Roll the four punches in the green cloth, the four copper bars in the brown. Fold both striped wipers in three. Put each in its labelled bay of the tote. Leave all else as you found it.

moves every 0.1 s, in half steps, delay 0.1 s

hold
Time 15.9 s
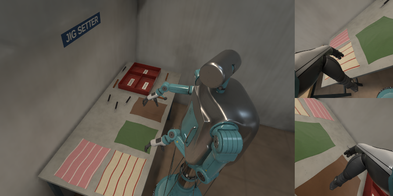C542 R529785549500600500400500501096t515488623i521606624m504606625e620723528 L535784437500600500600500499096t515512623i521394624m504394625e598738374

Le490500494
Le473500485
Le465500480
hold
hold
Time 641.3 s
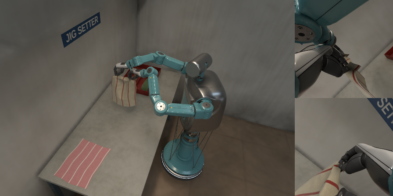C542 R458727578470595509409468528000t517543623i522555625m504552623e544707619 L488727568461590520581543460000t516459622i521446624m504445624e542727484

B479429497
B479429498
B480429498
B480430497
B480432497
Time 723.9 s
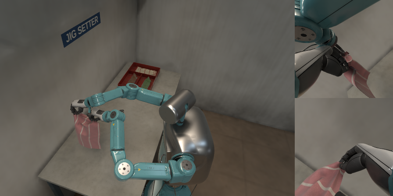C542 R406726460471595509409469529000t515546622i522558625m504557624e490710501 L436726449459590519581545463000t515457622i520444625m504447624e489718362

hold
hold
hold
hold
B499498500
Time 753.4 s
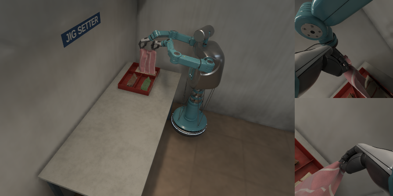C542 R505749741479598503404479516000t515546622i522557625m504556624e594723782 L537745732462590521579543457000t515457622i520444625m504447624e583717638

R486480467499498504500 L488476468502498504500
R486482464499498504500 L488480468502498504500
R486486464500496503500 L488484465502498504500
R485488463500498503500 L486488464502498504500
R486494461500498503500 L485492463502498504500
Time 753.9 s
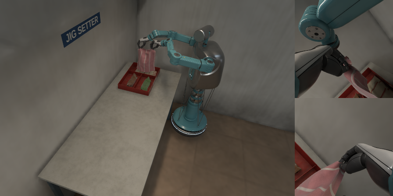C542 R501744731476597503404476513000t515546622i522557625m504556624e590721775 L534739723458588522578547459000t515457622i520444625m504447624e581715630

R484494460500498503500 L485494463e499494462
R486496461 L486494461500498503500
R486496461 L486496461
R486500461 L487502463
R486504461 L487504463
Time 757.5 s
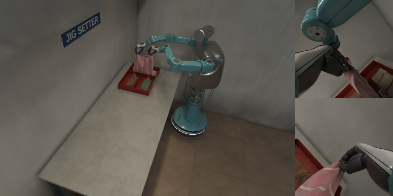C542 R495753715477597502403477511000t515546622i522557625m504556624e584724759 L528748707456587523578549461000t515457622i520444625m504447624e581722614

R507516522 L507516522498500499500
R507514522 L507514522
R507514525501500498500 L507514525
R507514525 L507514525500500497500
R509514523 L507514525
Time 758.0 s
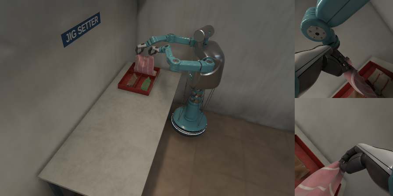C542 R497757721478597503403477511000t515546622i522557625m504556624e586727765 L529752713457588522578548461000t515457622i520444625m504447624e580724619

R509512523 L507512522
R507514525 L509512523
R507514525 L507514522498500499500
R507514522 L507514525
R506514524498500499500 L506514524
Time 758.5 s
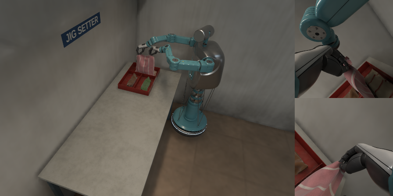C542 R499761727478597503403477511000t515546622i522557625m504556624e588729771 L531755719459588521579547460000t515457622i520444625m504447624e580726625

R506514524 L509514523500502500500
R507514525500500497500 L507514522
R507514522 L507514522500502500500
R506510518 L506510518
R503506508 L504506511
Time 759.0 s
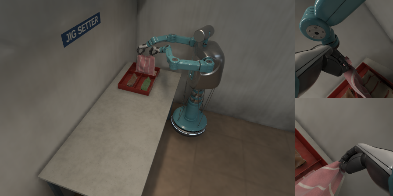C542 R501764733479598503403479511000t515546622i522557625m504556624e591731776 L533759725459589522579546460000t515457622i520444625m504447624e581729631

R502502504 L502504504
hold
L500500500
hold
hold
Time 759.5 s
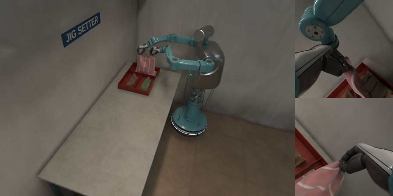C542 R501765734479598503403479511000t515546622i522557625m504556624e591731777 L534760726459589522579546459000t515457622i520444625m504447624e581729632

hold
L500500500498500499500
hold
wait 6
R500502503 L500502503
R503506505 L503504505500502500500e500496503
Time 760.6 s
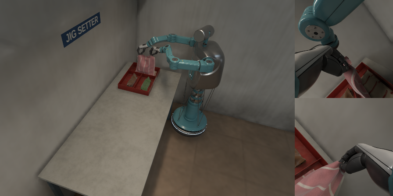C542 R501765734479598503403479511000t515546622i522557625m504556624e591731777 L534759726459589521579546459000t515457622i520444625m504447624e581729633

R505510512498502499500e505496510 L504510511e501498508
R507512517500502497500 L505512515500502497500
R507512519500502497500 L507514519500502497500
R506512521 L507514519498502499500
R506512521498502499500 L507514519498504499500
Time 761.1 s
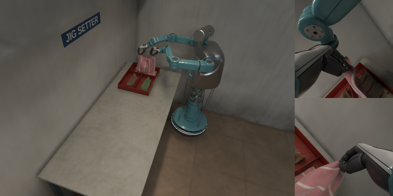C542 R503767738481598503403480512000t515546622i522557625m504556624e593731780 L535762730461589522579545458000t515457622i520444625m504447624e582729635

R507512519 L507512519
R507510522 L507510519
R507508522 L509508521498502499500
R507508522 L507508522
R507508522 L507506522500504500500
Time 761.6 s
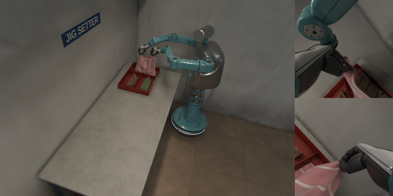C542 R504770743481598502403481513000t515546622i522557625m504556624e595733784 L537765735462590522578543456000t515457622i520444625m504447624e583731640

R507506522 L507506522500504500500
R509506523 L507506522
R509506523 L509506523498502499500
R507504525 L507504522
R506504524 L509502523501502498500e507494522
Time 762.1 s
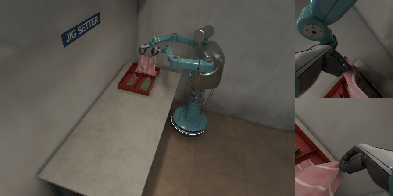C542 R506772749481598502403481513000t515546622i522557625m504556624e599734788 L539767741463591522578543453000t515457622i520444625m504447624e585732645

R507502522 L507502522501502498500
R507502517 L506502518
R504502511 L504502511
hold
hold
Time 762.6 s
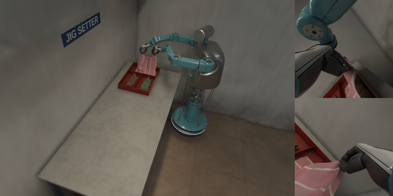C542 R508772754481598502403481513000t515546622i522557625m504556624e601734791 L540767746465591522577542452000t515457622i520444625m504447624e586731650

hold
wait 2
R500500497 L497502497498500499500
R498502493501502498500 L497504492
R495506485 L495506485498498499500
R493508478500502497500 L493512478497498497500
